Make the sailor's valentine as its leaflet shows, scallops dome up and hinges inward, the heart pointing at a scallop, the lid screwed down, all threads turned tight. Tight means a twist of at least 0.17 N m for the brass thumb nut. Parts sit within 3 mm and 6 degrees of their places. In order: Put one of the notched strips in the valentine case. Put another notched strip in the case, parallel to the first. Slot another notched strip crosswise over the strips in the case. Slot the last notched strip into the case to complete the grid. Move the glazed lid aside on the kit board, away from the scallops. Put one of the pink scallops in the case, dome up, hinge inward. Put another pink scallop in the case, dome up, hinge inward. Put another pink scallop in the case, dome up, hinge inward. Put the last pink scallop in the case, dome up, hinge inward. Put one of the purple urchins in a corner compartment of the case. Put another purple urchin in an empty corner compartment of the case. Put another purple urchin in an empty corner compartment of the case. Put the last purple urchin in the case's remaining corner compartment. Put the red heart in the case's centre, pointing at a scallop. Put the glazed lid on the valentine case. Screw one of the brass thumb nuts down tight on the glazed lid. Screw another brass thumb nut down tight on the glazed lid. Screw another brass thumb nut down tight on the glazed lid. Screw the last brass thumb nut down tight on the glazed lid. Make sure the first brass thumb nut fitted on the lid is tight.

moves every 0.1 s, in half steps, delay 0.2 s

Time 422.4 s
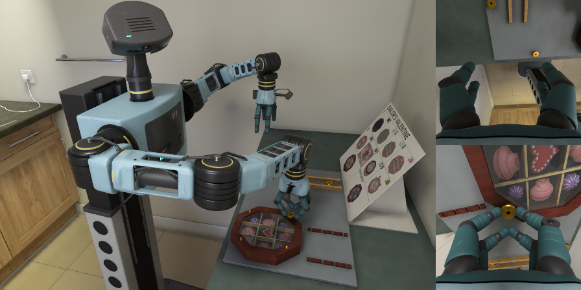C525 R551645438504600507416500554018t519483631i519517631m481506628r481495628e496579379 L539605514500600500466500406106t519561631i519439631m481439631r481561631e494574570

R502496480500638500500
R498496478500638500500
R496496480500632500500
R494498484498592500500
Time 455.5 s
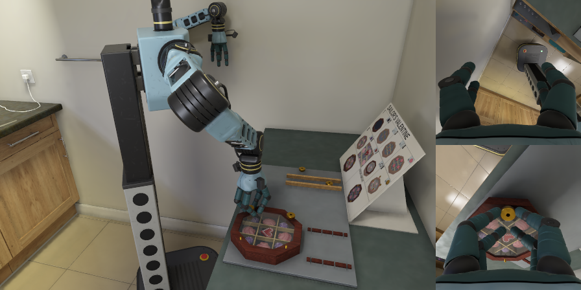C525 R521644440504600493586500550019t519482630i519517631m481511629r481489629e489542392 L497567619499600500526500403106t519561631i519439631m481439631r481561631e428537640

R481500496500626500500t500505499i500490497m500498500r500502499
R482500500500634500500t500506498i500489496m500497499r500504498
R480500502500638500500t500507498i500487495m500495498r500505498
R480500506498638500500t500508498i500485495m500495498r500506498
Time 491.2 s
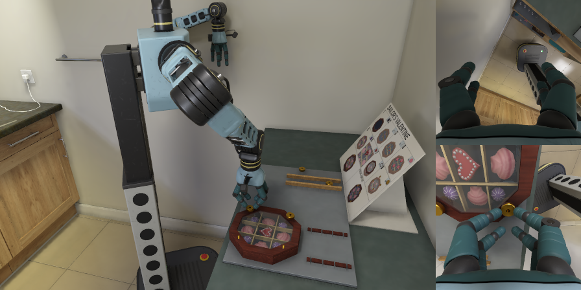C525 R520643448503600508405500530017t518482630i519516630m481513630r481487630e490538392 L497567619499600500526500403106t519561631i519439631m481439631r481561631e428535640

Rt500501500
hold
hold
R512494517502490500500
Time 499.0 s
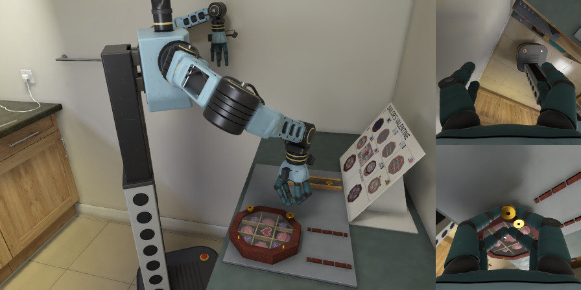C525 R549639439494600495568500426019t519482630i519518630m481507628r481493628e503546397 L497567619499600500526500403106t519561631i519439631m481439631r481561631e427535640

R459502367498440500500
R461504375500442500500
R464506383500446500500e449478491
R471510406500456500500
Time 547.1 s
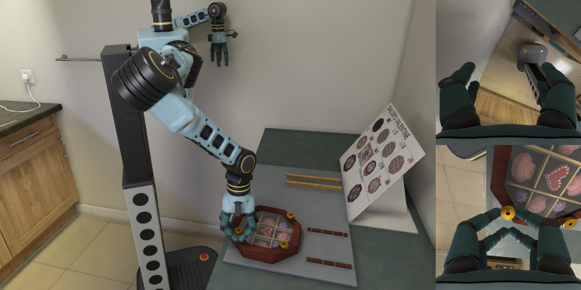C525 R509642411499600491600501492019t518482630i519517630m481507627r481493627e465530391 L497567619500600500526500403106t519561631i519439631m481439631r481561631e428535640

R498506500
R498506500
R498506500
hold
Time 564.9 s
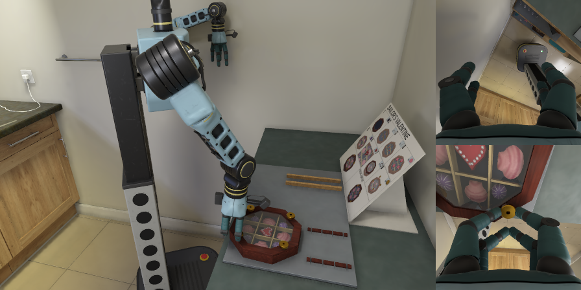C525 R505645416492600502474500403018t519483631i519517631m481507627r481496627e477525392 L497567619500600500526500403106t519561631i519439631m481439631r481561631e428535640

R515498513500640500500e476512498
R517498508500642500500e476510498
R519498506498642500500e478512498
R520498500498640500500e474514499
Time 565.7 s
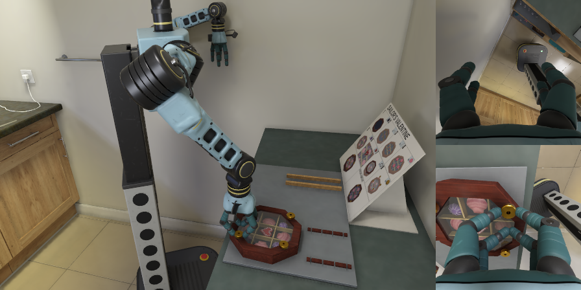C525 R511645419503600507407500537018t519483631i519518631m481507627r481496627e469529391 L497567619499600500526500403106t519561631i519439631m481439631r481561631e428535640

R510498483498642500500e464530504
R506498481498640500500e462530504
R502498480498640500500e460528504
R496498480500642498500e461532508
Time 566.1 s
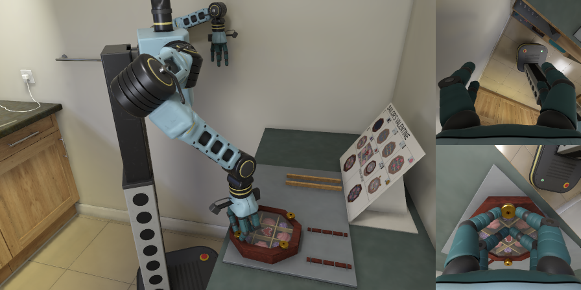C525 R513645416507600502466500594018t519483631i519518631m481507627r481496627e464533391 L497567619499600500526500403106t519561631i519439631m481439631r481561631e428535640

R492498481500640500500e459534510 Le500500500
R490498485500628500500e463536512
R489498487500614500500e455540515
R489498489500594500500e435570531
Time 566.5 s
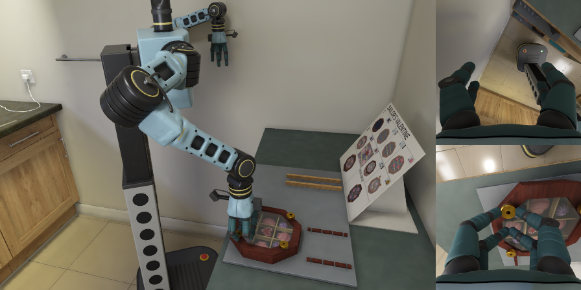C525 R513645413507600496547500588018t519483631i519517631m481507627r481496627e457538392 L497567619499600500526500403106t519561631i519439631m481439631r481561631e428535640

R491498495500562500500e441564530
Re464544522
R498498502
hold
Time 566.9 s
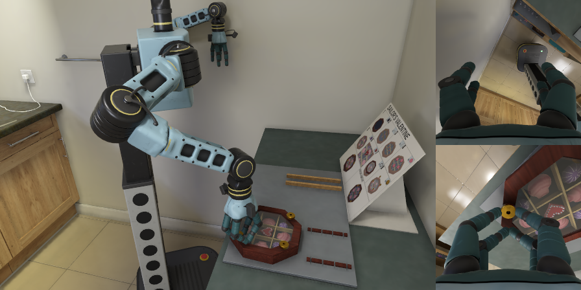C525 R511645411504600493585500553018t519483631i519518631m481507627r481496627e448548396 L497567619500600500526500403106t519561631i519439631m481439631r481561631e428535640

hold
R500498502500496500500t500510497i500484494m500493497r500507497
R502498504500486500500t500502499i500496499m500498499r500502499
R505498508500448500500t500499500i500502500m500501500r500499500
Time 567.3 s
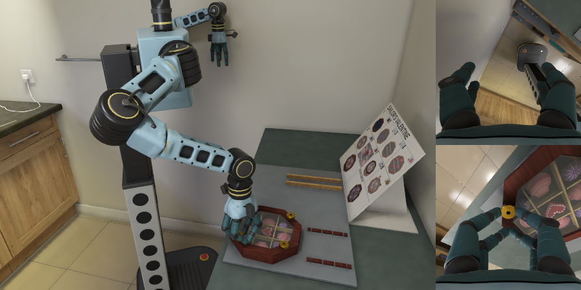C525 R511645411504600493585501552018t519483631i519517631m481507627r481496627e446550397 L497567619500600500526500403106t519561631i519439631m481439631r481561631e428535640

R509498511500406500500t500497500i500504500m500503500r500497500e526466483
R510498515500376500500t500494500i500507500m500508501r500491501e536456480
R510498515500366500500t500493500i500506500m500511502r500486502e560438474
R506500518500364500500t500496500i500503500m500511503r500486503e576426476
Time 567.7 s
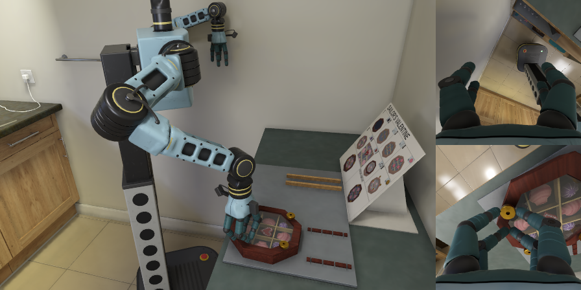C525 R512645412505600494569501572023t519480631i519520632m481509628r481494628e449547395 L497567619500600500526500403106t519561631i519439631m481439631r481561631e427535640

R502500520502362500500t500500499m500508502r500490502
R496502522502362500500t500502499m500506501r500494501
R492500521500362500500t500501500
R488500517500364500500
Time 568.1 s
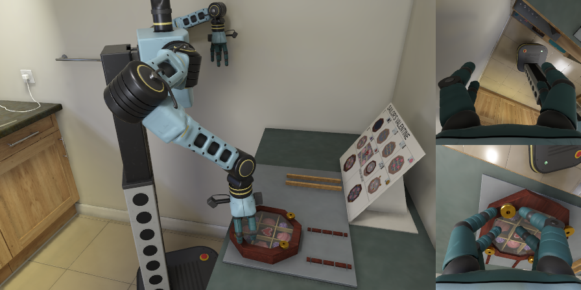C525 R514645415508600501485500599033t519475631i519525632m481521630r481479630e460536392 L497567619500600500526500403106t519561631i519439631m481439631r481561631e428535640

R485498516500364500500e528476497
R483498512500364500500r500499500e526482499
R481500508500362500500e524484500
R478500504500362500500e524484500
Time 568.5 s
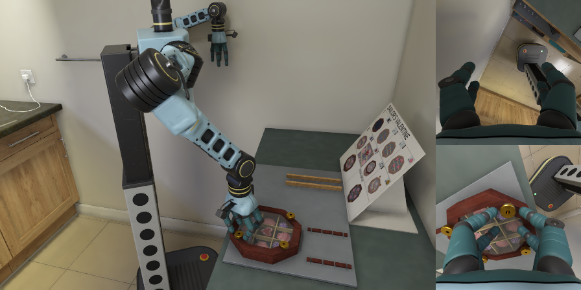C525 R512645419505600507417500556033t519476631i519525632m481524631r481477631e467530391 L497567619500600500526500403106t519561631i519439631m481439631r481561631e428535640

R478500500502362500500e520484500
R480498496502362500500
R479500492500362500500
R483500488500362500500
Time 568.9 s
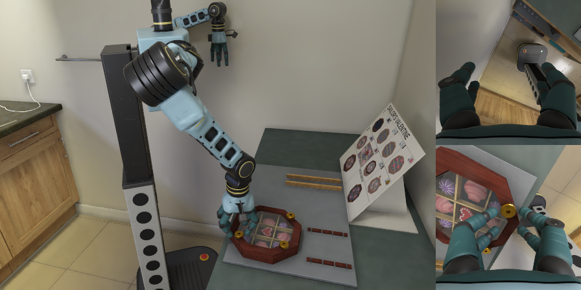C525 R508645419498600508403500477033t519476631i519525632m481524631r481476631e471528391 L497567619500600500526500403106t519561631i519439631m481439631r481561631e428535640

R484500485500362500500
R488500483500364500500
R490500481500364500500e512492501
R496500480500364500500e510494501
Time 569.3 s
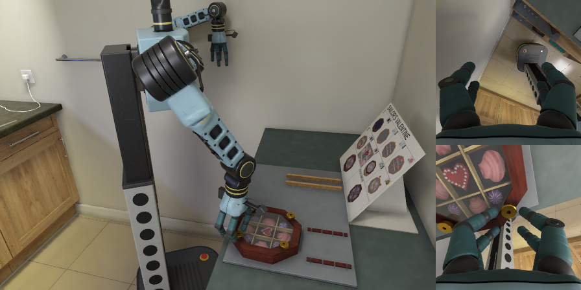C525 R505645417493600504451500413033t519476631i519525632m481524631r481476631e475525391 L497567619500600500526500403106t519561631i519439631m481439631r481561631e428535640

R500498478502362500500e512494503
R504498480500362500500e514492503
R508498481500362500500e514492503
R513500485500362500500e516494502
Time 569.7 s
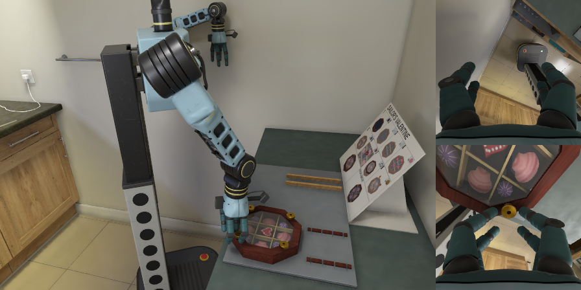C525 R505645413492600498530501405033t519476631i519525632m481524631r481476631e478524392 L497567619500600500526500403106t519561631i519439631m481439631r481561631e428535640

R513500489500370500500e514494503
R509500493500410500500
R504500496500454500500
R500500498
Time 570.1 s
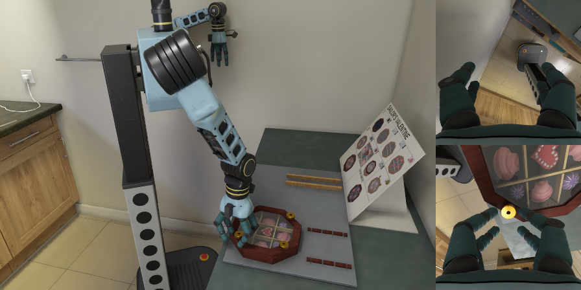C525 R507645411496600493590500456033t519476631i519525632m481524631r481476631e480523392 L497567619500600500526500403106t519561631i519439631m481439631r481561631e428535640

hold
hold
R498498500500502500500t500506500i500494499m500495500r500505500
R498498500500504500500t500510500m500490500r500510500
R498498498500506500500t500505500i500494499
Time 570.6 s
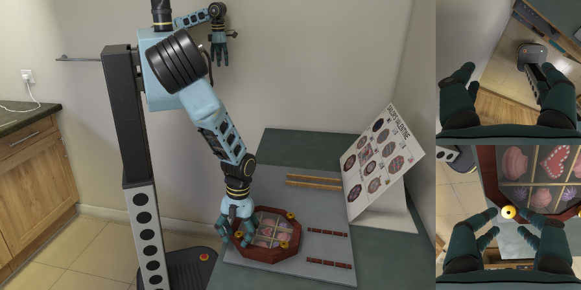C525 R507645410497600492594501466032t519476631i519524632m481524631r481476631e481522392 L497567619500600500526500403106t519561631i519439631m481439631r481561631e428535640

R498500498500506500500t500502500i500495500m500496500r500504500
R498500498500510500500t500503499i500496499m500498499r500502499
R498500500500516500500t500510497i500489496m500491496r500509496
R496500502500530500500t500515494i500481492m500483492r500517492
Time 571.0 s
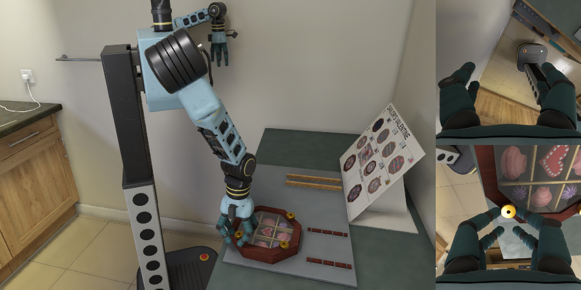C525 R507644410496600492593501463022t519482631i519519631m481515631r481485631e481522393 L497567619500600500526500403106t519561631i519439631m481439631r481561631e428535640

R492500503500548500500t500516493i500479491m500483492r500518492
R489500507500580498500t500517493i500479491m500488494
R487498511500612500500t500516494m500490495
R489498515500632500500e484508498
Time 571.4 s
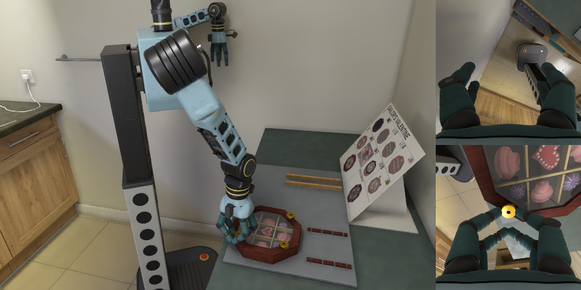C525 R506645411495600493584501445018t519483631i519518630m481506627r481495626e480523392 L497567619500600500526500403106t519561631i519439631m481439631r481561631e428535640

R492498517500638500500e482510498
R496500519500640500500e478510496
R498500520500640500500
R504498520500640500500
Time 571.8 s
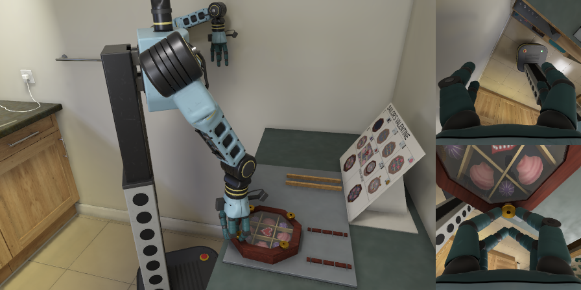C525 R505645414492600498523500403018t518483631i519518630m481506627r481495627e478524392 L497567619500600500526500403106t519561631i519439631m481439631r481561631e428535640

R506498520500640500500
R510498517500640500500
R513498513500640500500e476510498
R515498511500640500500
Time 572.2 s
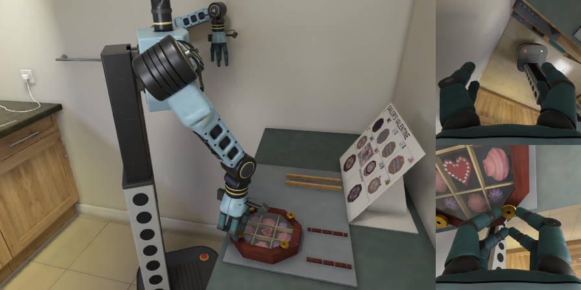C525 R505645417493600505443500418018t518484631i519518630m481506627r481495627e475525391 L497567619499600500526500403106t519561631i519439631m481439631r481561631e428535640

R517498506500640500500
R518498502500640500500
R518500498498640500500e476514498
R518498494498640500500e468518499
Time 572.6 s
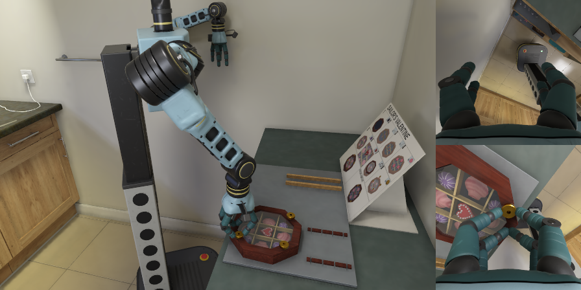C525 R508645419498600508403500477018t518484631i519518630m481506627r481495627e472527391 L497567619499600500526500403106t519561631i519439631m481439631r481561631e428535640

R515498490500640500500
R513498487500640500500
R511498485500640500500
R506498483500640500500e466526503
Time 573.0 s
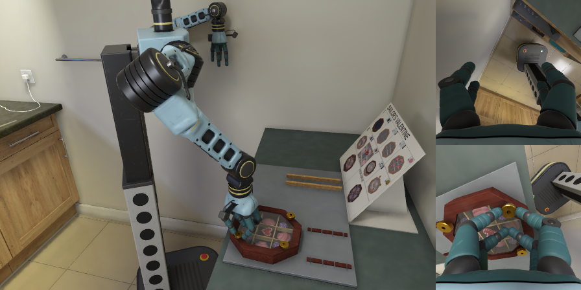C525 R512645418506600506424500565018t518484631i519518630m481506627r481495627e467530391 L497567619499600500526500403106t519561631i519439631m481439631r481561631e428535640

R502498482500640500500e460534506
R498498482500640500500
R494498482500632500500
R495498488500594500500
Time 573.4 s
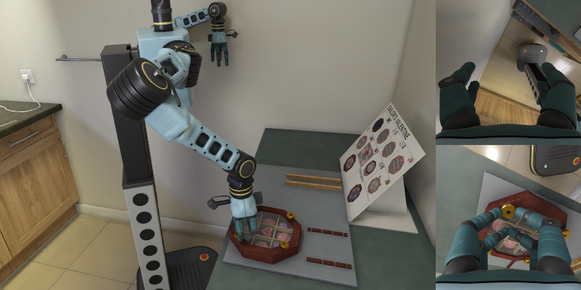C525 R514645414508600500498500600018t518484631i519518630m481506627r481495627e462534391 L497567619499600500526500403106t519561631i519439631m481439631r481561631e428535640

R497498494500550500500
hold
hold
R500498502
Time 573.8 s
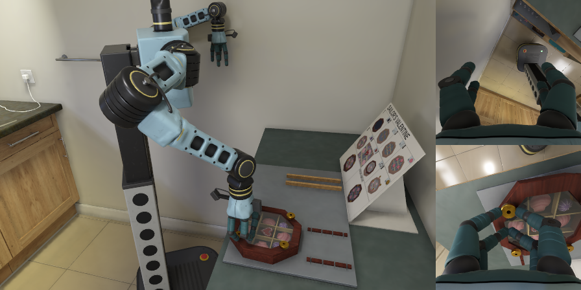C525 R513645412507600496548500588018t518484631i519518630m481506627r481495627e457538392 L497567619500600500526500403106t519561631i519439631m481439631r481561631e428535640

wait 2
R500498502500496500500t500508497i500489496m500495498r500505498
R500498504500486500500t500501500i500501500m500501500r500501500
R503498508500450500500t500498500i500502500m500502500r500498500
R503498514500412500500t500496500i500504500m500504500r500496500e522482496
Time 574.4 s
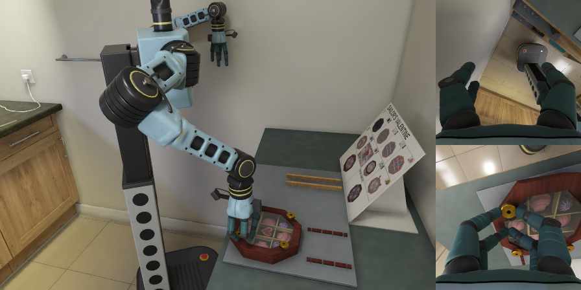C525 R513645412507600496547500588019t518483631i519518631m481506627r481494627e457538392 L497567619500600500526500403106t519561631i519439631m481439631r481561631e428535640

R502500518500384500500t500494500i500506500m500509502r500489502e530478495
R500500520500374500500t500494500i500506500m500512503r500487503
R496498519500372500500t500497500i500501500m500511503r500488503
R492496517500370500500m500508502r500492502
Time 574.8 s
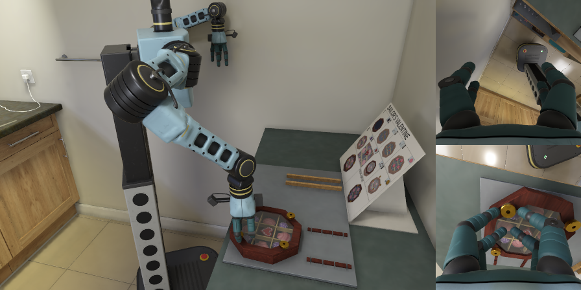C525 R514645415508600500498500600030t518478631i519524631m481513628r481487628e460536392 L497567619500600500526500403106t519561631i519439631m481439631r481561631e428535640

R487496515500370500500m500505501r500495501
R485496514500372500500m500503501e520478498
R483494512500372500500
R481494508502372500500
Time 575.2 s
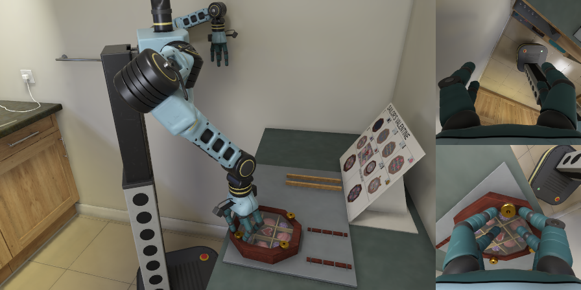C525 R512644418506600505428500570032t518476631i519524631m481522630r481478631e466531391 L497567619500600500526500403106t519561631i519439631m481439631r481561631e428535640

R480494504502370500500m500501500r500499500
R480496500502378500500
R486496499500414500500
R492498501500456500500
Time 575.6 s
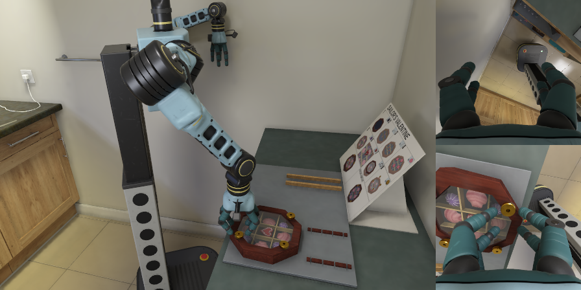C525 R509643419500600508400500500032t518476631i519524631m481524631r481477631e470527391 L497567619500600500526500403106t519561631i519439631m481439631r481561631e427535640

hold
R498500500
hold
hold
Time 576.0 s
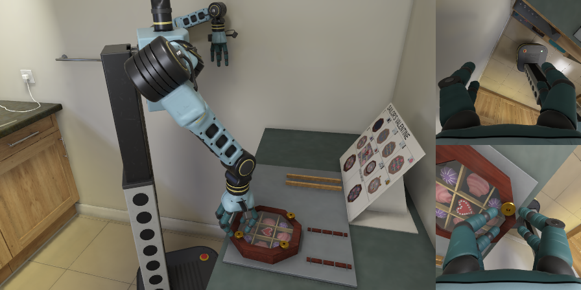C525 R508643419498600508404500472032t518476631i519524631m481524631r481476631e472525391 L497567619500600500526500403106t519561631i519439631m481439631r481561631e427535640

hold
R500502498t500505500i500496500m500495500r500504500
R500504498
Rt500505500i500496500
Rt500505500i500496500m500495500r500504500
Rt500505500i500496500m500495500r500504500
Rt500500499i500496500
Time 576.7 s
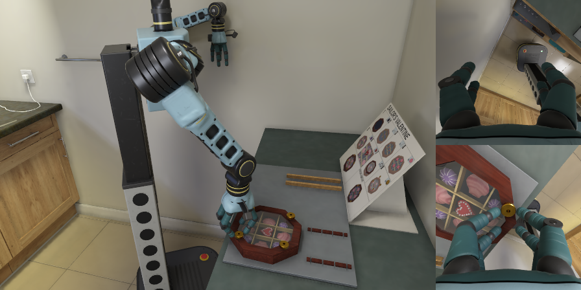C525 R508643419498600508404500472024t518480631i519520631m481520631r481480631e472526391 L497567619500600500526500403106t519561631i519439631m481439631r481561631e427535640

Rt500499499i500501500m500495500r500504500
Rt500499500m500495500r500504501
R498500500
Rt500499500m500495500r500504500
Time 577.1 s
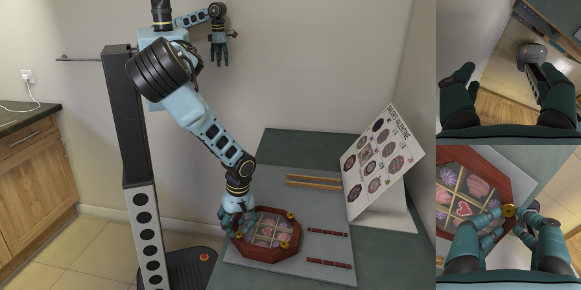C525 R508643419498600508404500472021t518481631i519519631m481515631r481484631e472526391 L497567619500600500526500403106t519561631i519439631m481439631r481561631e427535640

Rm500495500r500505500
Rm500495500r500506500
Rm500495500r500505500
Rr500505500
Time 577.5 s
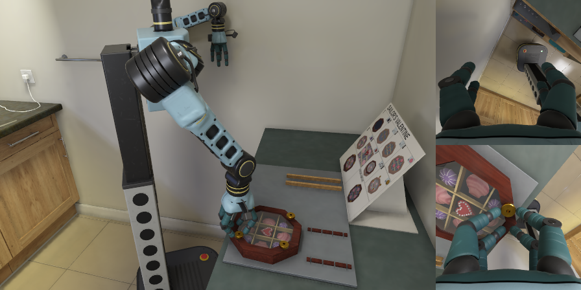C525 R508644419498600508404500472023t518480631i519520631m481509631r481488631e472526391 L497567619500600500526500403106t519561631i519439631m481439631r481561631e427535640

Rt500506498i500490497m500491496r500509496
Rt500519493i500472488m500475484r500526484
Rt500500501i500499500m500498499r500503499
Rt500501500i500496499m500491496r500509496
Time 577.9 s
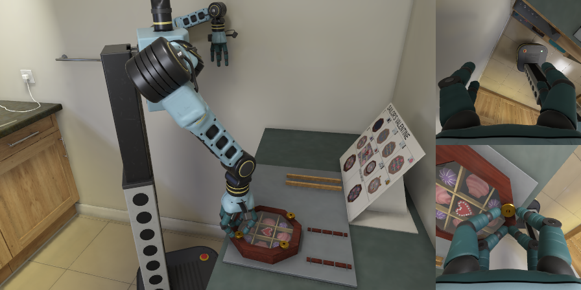C525 R508644419498600508404500472021t518481630i519518631m481506631r481493631e472526391 L497567619500600500526500403106t519561631i519439631m481439631r481561631e427535640

Ri500497499m500489495r500511495
Rt500501500i500496499m500487495r500513495
Rt500502499i500495498m500487494r500514494
R500504500t500503499i500493498m500485493r500515493
R500508500t500504499i500492497m500484492r500517492
R500512500t500505498i500491496m500483491r500518491
R500514500t500506498i500490496m500482490r500519490
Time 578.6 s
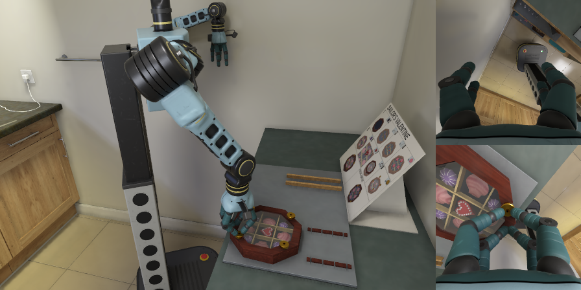C525 R508643419498600508404500472008t518487629i519511629m481505631r481494631e472526391 L497567619500600500526500403106t519561631i519439631m481439631r481561631e427535640

R502516500500524500500i500488495m500481489r500520489e502514498
R508516499502554500500t500507497m500480488r500521488e496520498
R512514499502580500500t500508497i500486494m500479487r500522487
R514514497502590500500t500509497i500485494m500478487r500523487
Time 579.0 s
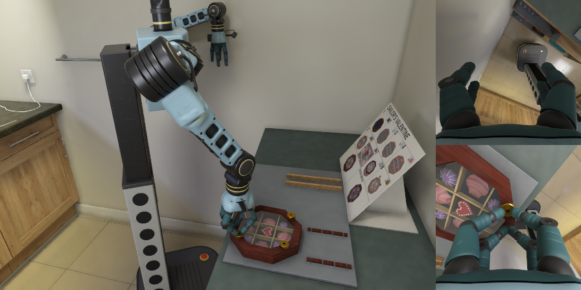C525 R508643419499600507403500475008t518487629i519511628m481505631r481494631e472526391 L496567619500600500526500403106t519561631i519439631m481439631r481561631e427535640

R514514495502594500500t500510497i500484493m500477486r500524486
R513514493504594500500t500511496i500483492m500476485r500525484
R513514491504594500500t501512496i500482492m500474484r500526484
R513514489504594500500t501512495i500481491m500473483r500527483e488522499
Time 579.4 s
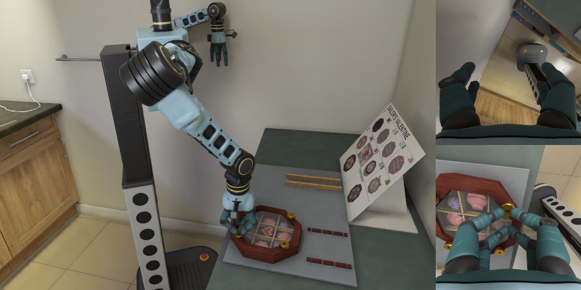C525 R510643419503600506403501524008t518486628i519511628m481504631r481494631e469528391 L496567619500600500526500403106t519561631i519439631m481439631r481561631e428535640

R511514485502596500500t501513495i500480490m500472482r500528482e484524500
R511514485502594500500t501514494i500479489m500472481r500529481e482526500
R507514487502570500500t501515494i500478488m500471480r500530480e488518499
Rt501515493i500477487m500470478r500531478
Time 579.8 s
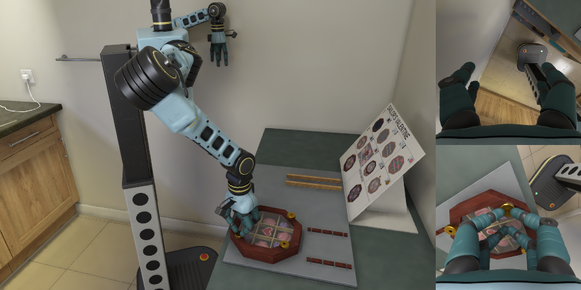C525 R512643418506600504430501572008t518487628i519511628m481504631r481494631e466530391 L496567619500600500526500403106t519561631i519439631m481439631r481561631e428535640

R501514492502516498500t501516493i500476487m500469478r500532478
Ri500475486m500468477r500533477
Rt502517492i500474485m500467476r500534475
Rt502518491i500473484m500466474r500535474
